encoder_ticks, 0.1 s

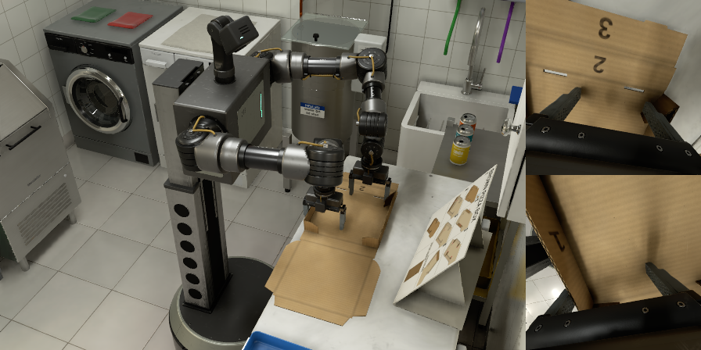R joints 98 5 -115 118 -65 -6 -68, 398 -64 13, 3 0 -100, 100 -4 3, 109. L joints 97 12 -114 98 -67 3 83, 507 104 24, 1 0 -100, 100 -3 1, 109. Torso joints 726. Base. Camera 747 -1413 1290, -30 73 -61, 93 36 -3
3158,2109,735,3386,1308,1979,1274,109,3152,2189,756,3158,1283,2087,2990,109,726,0,0,2048

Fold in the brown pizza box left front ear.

3145,2116,731,3361,1317,2002,1245,110,3182,2182,773,3151,1264,2129,2987,109,726,0,0,2048
